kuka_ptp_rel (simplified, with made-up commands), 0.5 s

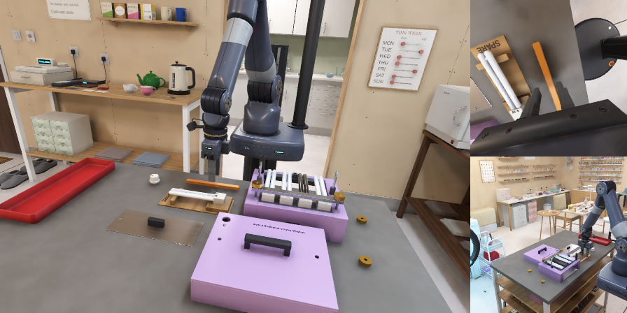R joints 17 39 111 0 31 75, 396 -99 921, 0 0 -100, -100 3 0, 34. Torso joints 591. Base. Camera 1094 84 1290, -91 -16 -39, -20 98 6

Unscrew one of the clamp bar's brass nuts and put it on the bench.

PTP_REL {A1 -8.89, A2 -3.53, A3 -6.76, A4 -0.29, A5 10.23, A6 28.14}
